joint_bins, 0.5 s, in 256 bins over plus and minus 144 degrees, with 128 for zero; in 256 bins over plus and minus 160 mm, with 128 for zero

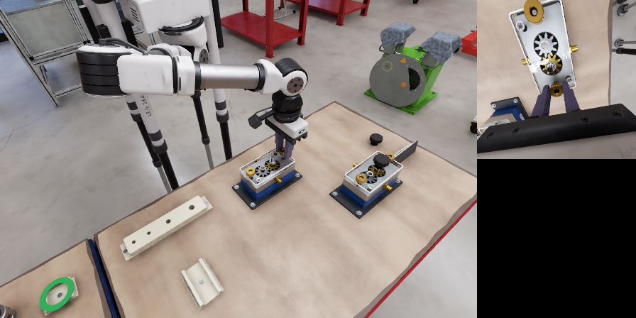R joints 54 112 -91 128 -73 76 162, 606 74 97, 0 0 -100, -100 0 0, 24. Torso joints 633. Base. Camera 988 -297 615, -60 35 -72, 57 82 -7

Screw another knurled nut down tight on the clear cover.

128 128 128 128 128 129 130 78 127 128 128 128
